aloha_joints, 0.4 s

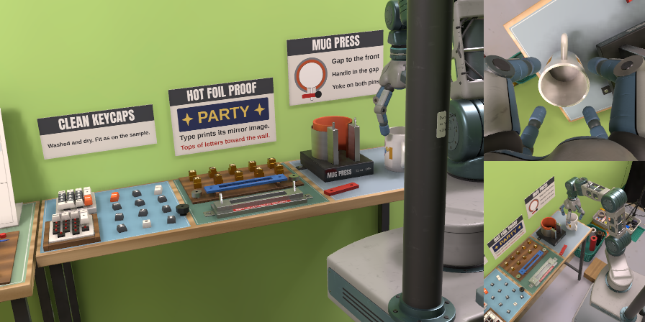R joints 55 -39 12 100 0 68 -28, 510 -240 962, 0 0 -100, 98 20 0, 96, tips 0 -57 158, 57 0 158, 0 57 157, -57 0 157. Torso joints 536. Camera -628 640 1351, 88 -35 -31, -39 -92 -7
[0.961, -0.674, 0.211, 1.740, -0.003, 1.190, -0.481, 0.60, 0.000, -0.057, 0.158, 0.057, 0.000, 0.158, 0.000, 0.057, 0.157, -0.057, 0.000, 0.157, 0.536]

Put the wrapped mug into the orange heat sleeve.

[0.964, -0.677, 0.223, 1.764, -0.003, 1.155, -0.478, 0.60, 0.000, -0.057, 0.157, 0.057, 0.000, 0.158, 0.000, 0.057, 0.157, -0.057, 0.000, 0.157, 0.536]
